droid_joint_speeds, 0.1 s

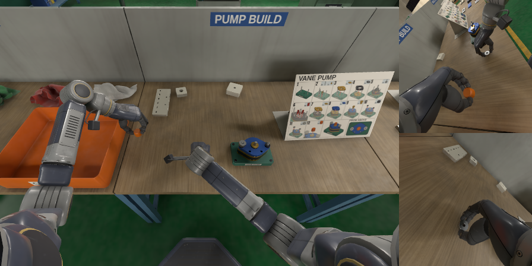R joints -1 18 -47 82 -15 -70 51, 475 15 22, 0 0 -100, 100 0 0, 22, tips 15 28 124, 24 65 126, 7 65 125, -10 42 56, -22 42 51. L joints 44 47 -44 72 66 -92 -65, 533 245 153, 1 0 -100, -34 94 0, 21, tips 15 -27 124, 24 -63 125, 7 -62 125, -10 -43 56, -22 -42 51. Torso joints 653. Base. Head 0 53. Camera 108 1 706, 60 0 -80, 0 -100 0

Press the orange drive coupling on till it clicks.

[-0.01, 0.04, 0.03, 0.18, 0.05, -0.20, -0.08, 0.92, 0.000, 0.000, 0.000, 0.000, 0.000, 0.000, 0.000, 0.000, 0.000, 0.000, 0.000, 0.000, 0.000, 0.000, 0.000, 0.00, 0.00, 0.00, 0.00, 0.00, 0.00, 0.00, 0.94, 0.000, 0.000, 0.000, 0.000, 0.000, 0.000, 0.000, 0.000, 0.000, 0.000, 0.000, 0.000, 0.000, 0.000, 0.000, 0.000, 0.000, 0.000, 0.00, 0.00, 0.00]
